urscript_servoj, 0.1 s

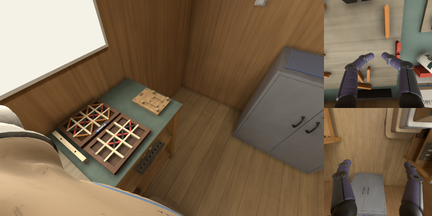R joints -16 133 18 136 -56 26 67, 262 -374 344, 0 0 -100, 0 100 0, 126, tips 0 -74 146, 0 74 147. L joints -43 66 -113 87 68 -15 69, -259 476 60, 1 -1 -100, -99 12 -1, 18, tips 0 17 146, 0 -17 147. Torso joints 625. Base. Head 31 49. Camera 78 42 692, 56 34 -75, 52 -85 0
servoj([-0.2709, 2.3247, 0.3174, 2.3698, -0.9830, 0.4482, 1.1666]) # right
rq_move(0) # right
set_thumb([0.000, -0.074, 0.146]) # right
set_index([0.000, 0.074, 0.147]) # right
servoj([-0.7553, 1.1477, -1.9724, 1.5128, 1.1935, -0.2699, 1.2045]) # left
rq_move(219) # left
set_thumb([0.000, 0.017, 0.146]) # left
set_index([0.000, -0.017, 0.147]) # left
set_torso([0.625])
set_base([0.000, 0.000, 0.0000])
set_head([0.5487, 0.8510])

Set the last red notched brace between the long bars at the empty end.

servoj([-0.2715, 2.3249, 0.3178, 2.3705, -0.9827, 0.4471, 1.1676]) # right
servoj([-0.8757, 1.0554, -1.9546, 1.3490, 1.2670, -0.2560, 1.3132]) # left
set_thumb([0.000, 0.018, 0.146]) # left
set_base([0.000, 0.000, -0.0005])
